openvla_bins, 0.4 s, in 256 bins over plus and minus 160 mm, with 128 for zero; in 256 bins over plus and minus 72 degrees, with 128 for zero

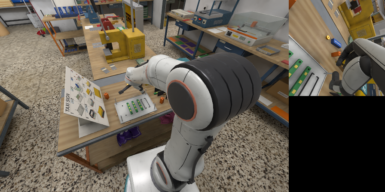R -24 -54 836, 38 48 79, -40 -69 61, 9, tips 25 45 154, 25 88 157, 9 62 105, -14 57 94, -30 56 84. Base. Head -17 48. Camera 711, 0 -66 -75

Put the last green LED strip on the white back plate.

129 128 129 128 128 128 17 128 128 128 128 128 128 128 128 128 128 128 128 128 128 128 138 50 128 128 128
